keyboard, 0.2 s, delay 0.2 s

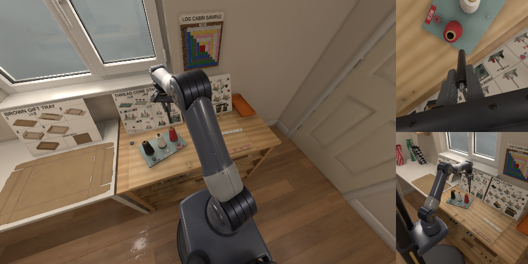R -180 530 593, 1 100 0, -100 1 8, 15. Base. Camera 1533, 0 78 63, 100 0 0

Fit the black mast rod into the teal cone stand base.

> a36 f14 s16 q7 x8
